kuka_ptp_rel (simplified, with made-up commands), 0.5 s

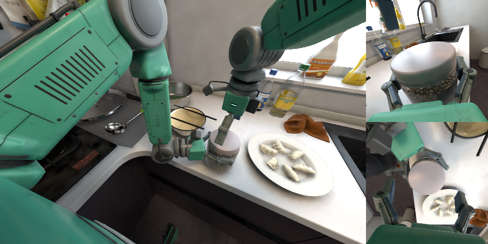R joints 152 -15 36 95 -7 -53 147, 425 18 990, 0 0 -100, 97 -24 0, 116. L joints 122 -7 12 129 132 -87 -10, 430 10 910, 47 -88 -4, -88 -47 0, 106. Torso joints 239. Base. Head 24 40. Camera 121 35 1252, 70 31 -65, 41 -91 0

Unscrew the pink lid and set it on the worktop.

R: PTP_REL {A1 -5.21, A2 -0.69, A3 0.22, A4 1.98, A5 -4.75, A6 6.03, A7 3.86}
L: PTP_REL {A1 0.56, A2 -0.13, A3 -0.07, A4 0.26, A5 0.10, A6 0.99, A7 0.61}
L: GRIP(96.7)
